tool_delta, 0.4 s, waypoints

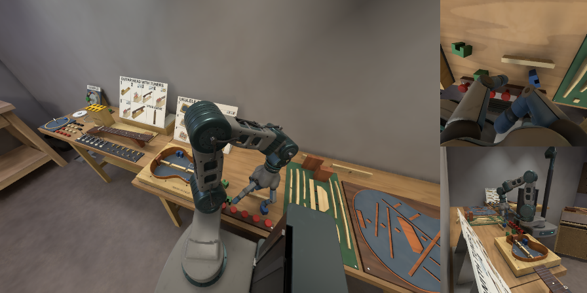R 162 592 330, -19 97 -11, 49 0 -87, 56, tips 0 -28 163, -24 0 99, 0 47 158, -126 0 136. Base. Head -69 43. Camera 694, 0 68 73, 100 0 0

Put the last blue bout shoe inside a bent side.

R522566508510502543501t500500501i500500501m500500500 B500500500 E500500
